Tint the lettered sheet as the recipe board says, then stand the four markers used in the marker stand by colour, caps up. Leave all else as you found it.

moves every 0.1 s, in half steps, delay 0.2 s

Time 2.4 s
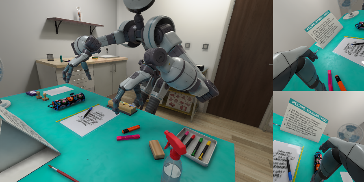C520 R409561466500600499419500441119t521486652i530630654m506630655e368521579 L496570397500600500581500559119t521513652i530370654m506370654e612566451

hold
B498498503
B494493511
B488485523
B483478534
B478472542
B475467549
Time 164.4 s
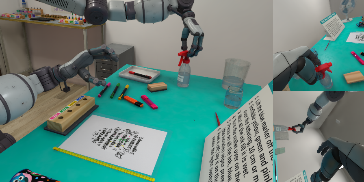C525 R479568438589508455535424555084t521506653i533609655m509610655e368580344 L568569509486598490443500582015t522460653i534424654m510424654e453525533

L500498500i498516494
L500494500
L500486500
L500472500
L499458498t504468487
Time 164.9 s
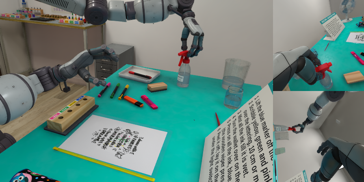C525 R479568438589508455535424555084t521506653i533609655m509610655e368580344 L568569509486598490443500582016t521460653i533424654m509424654e453525533

L495442494503498497500m499515493
L490436485505498496500
L477446470510494494500
L463460453517490489500t504467487i498517494m499516493
L447482435521488485500
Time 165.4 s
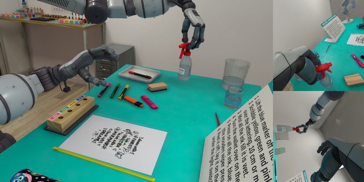C525 R479568438589508455535424555084t521506653i533609655m509610655e368580344 L566556507488599492442499581016t521460653i533424654m509424654e451526538

L439496423523488481500e445548550
R504500505 L434506414524486479500
R509500511 L434508414526486478500
R523500527 L436508413526486478500t504468487i497516494
R539500543e535498544 L437508414527486479500
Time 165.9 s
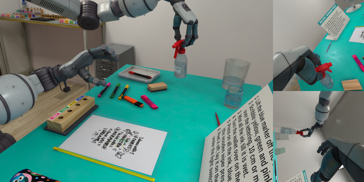C525 R480568439589508455535424555084t521506653i533609655m509610655e368581345 L550554487506599515430493572016t521460653i534424654m509424655e438538549

R548500553e545496556 L436510415527484479500t504469488i497515494
R550500555e542496559 L436510415527484479500
R538500544e529498549 L434512414527486479500
R523498527e518496530 L436508413527486479500t504467487i497517494m499516492
R508500512 L436510413529486478500t504466486m499517492
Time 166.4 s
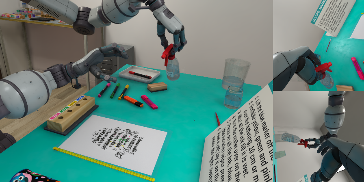C525 R491568451589508454535424555084t521506653i533609655m509610655e378580359 L534557466521589540420492559016t521460653i533424654m509424655e437544545

R503500503 L436510413529484478500t505465485m499518491
L436512415529484478500
L439512416530484480500
L445512426527486482500i498518493
L454508437524488485500
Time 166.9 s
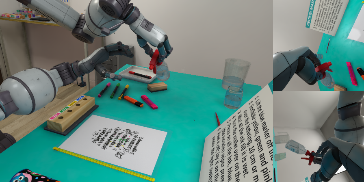C525 R492568453589508455535424555084t521506653i533609655m509610655e379580360 L519558448530574560412497547016t522460652i533424654m510424655e441552526

L468506456518492490500
L481504472510496494500i497518494
L492500488506498498500
L497500497504498499500
hold
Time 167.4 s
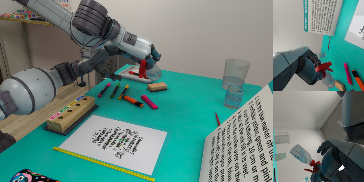C525 R492568453589508455535424555084t521506653i533609655m509610655e379580360 L510560436532561572408500540016t522460652i534424654m510424655e444555513

Lt504466486
hold
R500498497 L499498498t503467487i497517494m498517492
R508494491503500497500 L495494494
R519488479506502495500 L492490488
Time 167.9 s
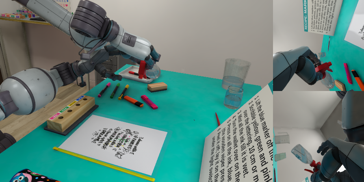C525 R492568453589508455535424555084t521506653i533609655m509610655e379580360 L509560436531560573408500539016t522460652i533424654m510424655e444555513

R534478460509502492500 L489482478
R547472447513504491500e518482482 L487478472
R552474447513502491500 L488478474e502506469
R550486460508502494500 L492486481e491520471
R543496471 L495492491e490518479
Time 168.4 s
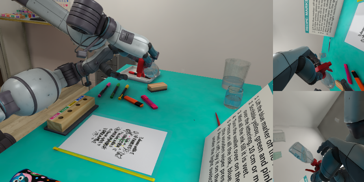C525 R500563444588507454531418547084t521506653i533609655m509610655e382576357 L507556431531560573408500539016t521460653i533424654m510424655e445555507

R536500480
R525500486
R516500491
Lt504468487
R502500499
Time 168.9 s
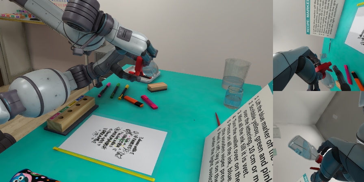C525 R510562437588505453530416546084t521506653i533609655m509610655e385574356 L506555429531561573408500539016t521460653i533424654m510424655e444557505

hold
hold
hold
hold
Rt500503500i500499500m500496500
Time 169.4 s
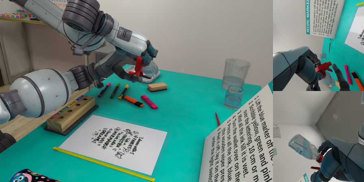C525 R510562437588506453530416546084t521506653i533609655m509610655e385573356 L506555429531560573408500539016t521460652i533424654m510424655e444557505

Rt500506500i500496500m500493500
Rt500509500i500492500m500490500
Rt500511500i500491500m500489500
Rt500510500i500490500m500489500
Rt500509500i500490500m500489500
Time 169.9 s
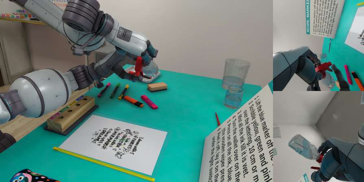C525 R510562437588506453530416546066t521515654i533602655m509600655e385573356 L506555429531560573408500539016t521460652i533424654m510424655e444557505

Rt500503500i500490500m500489500
Rt500496499i500489499m500500499
Rt501504499i500498499m499497498
Rt502517498i499496499m499494498
Rt503527496i499492498m499489497
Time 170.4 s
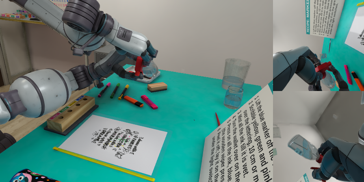C525 R510562437588506453530416546055t521516653i534591655m509592655e385573356 L506555429531561573408500539016t522460653i533424654m510424655e444557505

Rt502527496i499488498m500488497
Rt501524495i499485497m500484496
Ri498484497m500483496 Lt503468488i498516494m498517491
Rt501520495i498485497
hold
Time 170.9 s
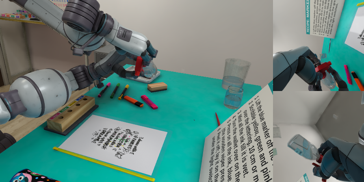C525 R510562437588506453530416546040t522528652i534589654m509589654e385573356 L506555429531561573408500539016t522460653i533423654m510424655e444557504

Rt501521495
hold
R501502502t501511498i499494499m500493498 L504498502
R504502502t501500500i500501500m500499500 L508498503
R511500504t500499500m500501500 L514498504
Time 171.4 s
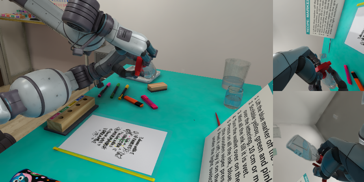C525 R510562437588506453530416546040t521527653i534588654m509588654e386573356 L506555429531561573408500539016t522460653i533423654m509424655e444557504

R518500506 L518498506
R519500507t500505499i500498499m500499499 L521498506t502467487
R519500507t501505499m500499499 L518498506502502499500
R515498505t501502499i499502499m500503499 L514498504
R508500503t501498500i499506500m500508499 L510498502
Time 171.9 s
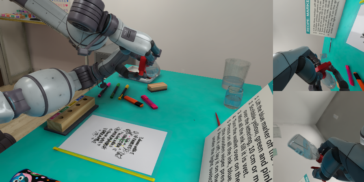C525 R514562438588506453530416546052t521520653i535593654m509592655e388572359 L510555431531560574408500539016t521460653i533424654m509424655e444556505

R504500502t501496500i499508500m500510499
R501498502t501495501i499507501m500509500 L502500499
Ri500503500m500503500 L500500500
Rt500499500i500499500m500499500
Rt500501500
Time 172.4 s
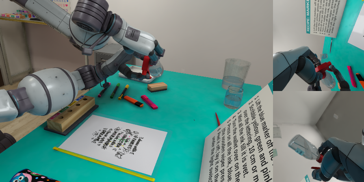C525 R516562439588506453530416546067t522515653i533602655m509602654e389572360 L512555431532560573408500540016t521460653i533424654m509424655e444556506

Rm500498501
hold
Rt499502500i500498500
Rt499505500i500495500m500496500 Li498517494m499518490
Rt500509500i500492500m500492500
